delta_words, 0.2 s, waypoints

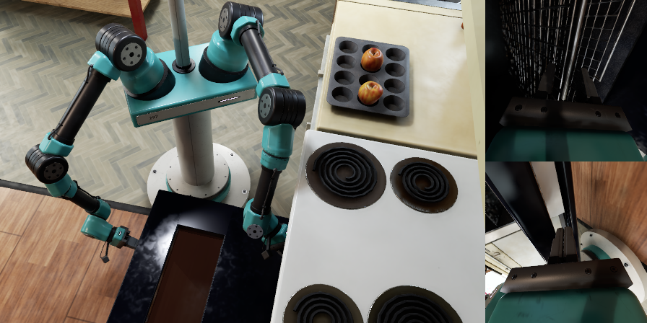R -411 1697 771, 87 45 -19, -44 89 10, 0. L 189 1369 596, 64 62 -46, -63 76 14, 36. Camera 1987, 1 82 58, 100 -2 0

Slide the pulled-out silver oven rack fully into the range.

R right 4 down 7 near 1 tipleft 1 open 5 L left 20 up 20 away 14 tipaway 0
